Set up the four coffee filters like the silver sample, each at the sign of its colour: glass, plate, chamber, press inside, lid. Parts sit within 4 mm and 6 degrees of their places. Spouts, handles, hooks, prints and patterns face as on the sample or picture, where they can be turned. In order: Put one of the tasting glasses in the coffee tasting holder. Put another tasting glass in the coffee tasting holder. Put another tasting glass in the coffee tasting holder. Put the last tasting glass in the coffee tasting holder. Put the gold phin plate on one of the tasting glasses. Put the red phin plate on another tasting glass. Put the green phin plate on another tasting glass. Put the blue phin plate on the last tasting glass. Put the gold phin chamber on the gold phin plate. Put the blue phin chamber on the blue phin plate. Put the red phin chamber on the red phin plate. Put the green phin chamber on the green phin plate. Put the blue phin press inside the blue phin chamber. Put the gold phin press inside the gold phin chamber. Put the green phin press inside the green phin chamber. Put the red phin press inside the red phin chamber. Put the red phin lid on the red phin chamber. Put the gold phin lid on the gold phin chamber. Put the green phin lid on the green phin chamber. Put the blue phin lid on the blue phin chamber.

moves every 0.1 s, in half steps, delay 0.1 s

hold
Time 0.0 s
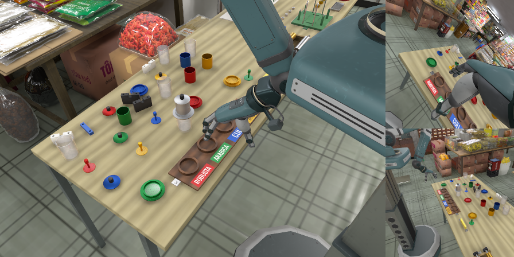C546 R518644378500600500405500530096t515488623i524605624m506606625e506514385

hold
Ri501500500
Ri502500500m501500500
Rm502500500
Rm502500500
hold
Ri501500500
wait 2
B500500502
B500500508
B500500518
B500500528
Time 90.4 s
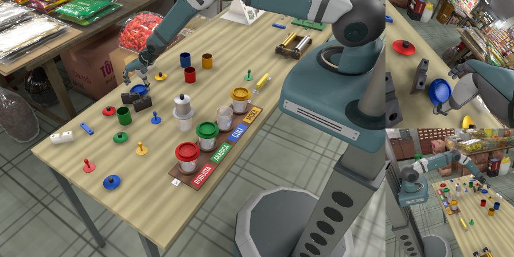C546 R436686495499600501412499547086t515496624i524597625m506597626e521573455

R503520499
R503526499
R500524500
R500520500
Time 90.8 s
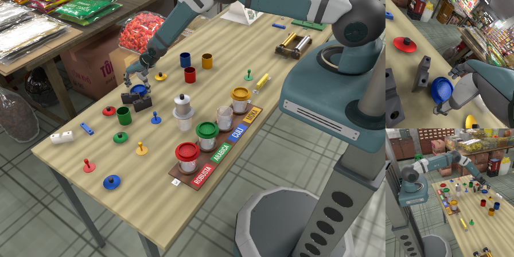C546 R436690495499600501412499547086t515496624i524597625m506597626e521577455

R499512502
R500506500
hold
hold
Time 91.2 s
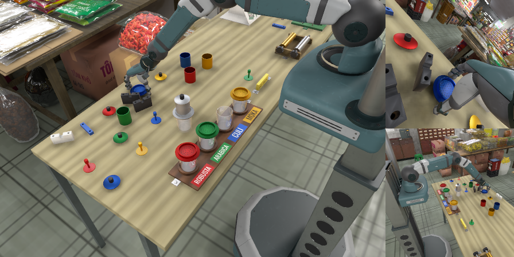C546 R436692495498600501412498547086t515496624i524597625m506597625e521578455

Rt501506500i500494500m500495500
hold
Ri500495500
Rt500507500i500495500m500495500
Rt500507500i500494500m500495500
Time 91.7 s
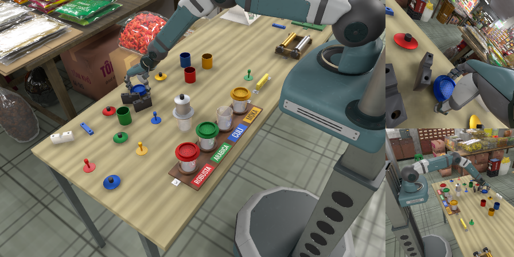C546 R436692495499600501412498547077t515500624i524591625m506593625e521578455

Rt500507500m500495500
Rt500502500i500499500m500495500
Rm500495500
Rt500507501i500497500m500498500
Rt501516500i499493500m500495499
Rt501524499i499489500m500491499
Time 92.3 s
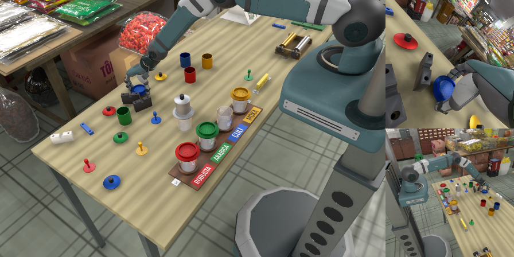C546 R436692495499600501412498547071t515503624i524588625m506589625e521578455

Rt501526499i499488500m500490499
Ri499488500m500490499
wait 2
R500502500t501523499i499489500m500491499
R502498501t501521499i499490500m500492499
R512482501t501520499
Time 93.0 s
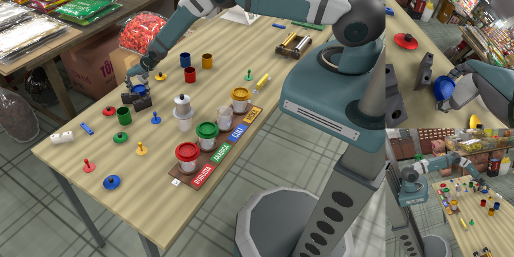C546 R436691495499600500412499547069t515504624i524587625m506588625e521578455

R529466500500502500500t501519499i499491500m500493499
R560464499500504500500t501518500
R592478496500506500500m500493500
R609494488500508500500t501517500
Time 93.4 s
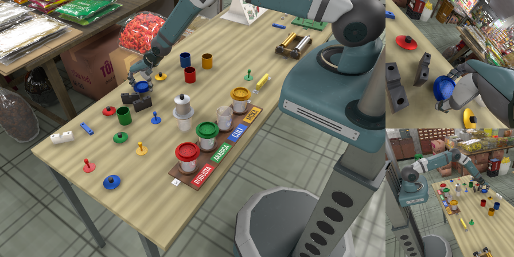C546 R445686495499600501412498548069t515504624i524588625m506589625e524565456

R611502481500508500500i499491500
R609508469
R608506461499504497500
R603496451
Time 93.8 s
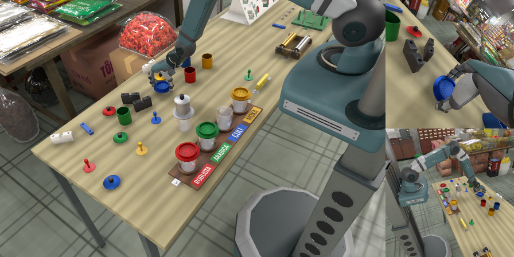C546 R464686491498600501415497552069t515504624i524588625m506589625e528556457

R595480443
R584464438500498500500
R575450435500496500500
R564438432498494499500
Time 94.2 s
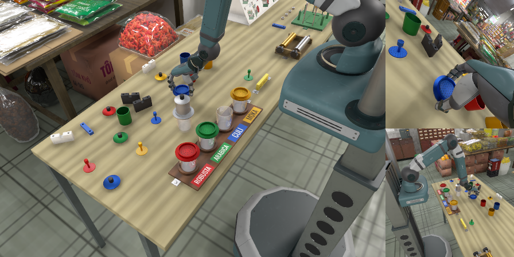C546 R486681478498600501415497552069t515504624i524588625m506589625e534542453

R557432430498492499500
R550436428498490499500
R546448427498490499500
R534468438498490499500
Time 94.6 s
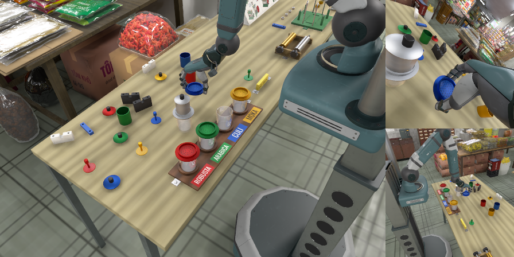C546 R498668464498600501412498547069t515504624i524588625m506589625e541528445

R521484454498492499500
R509496475
hold
hold
